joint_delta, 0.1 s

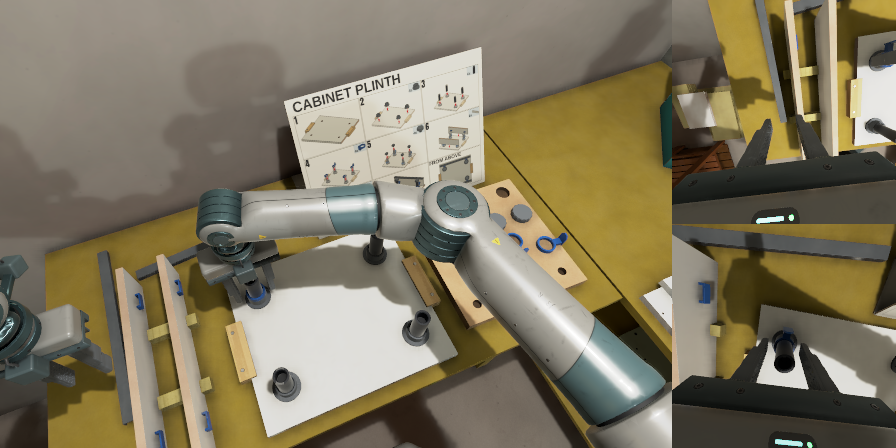R joints 90 -5 -86 69 -92 93 -108, 621 150 56, 0 0 -100, 4 -100 0, 58. L joints 131 63 -124 108 107 -88 39, 533 423 166, 0 0 -100, 0 -100 0, 44. Torso joints 604. Base. Camera 245 114 817, 50 -19 -84, -37 -93 -1

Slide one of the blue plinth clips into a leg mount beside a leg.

R524503516507517518505500 L504502501506500498504500 B500500500
